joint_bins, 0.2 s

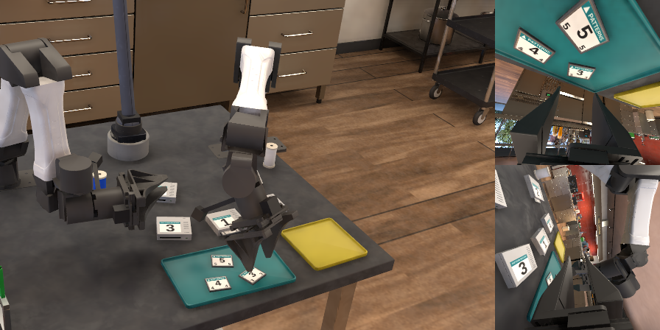R joints 16 26 142 -81 20 93, 338 -41 123, 8 100 2, 0 -2 100, 24. L joints 30 43 64 51 119 51, 530 86 48, 52 25 -82, -44 90 0, 56. Camera 1405 -461 857, -75 43 -51, 44 89 11

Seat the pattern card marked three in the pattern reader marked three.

128 128 128 128 128 128 82 128 128 132 123 128 128 190
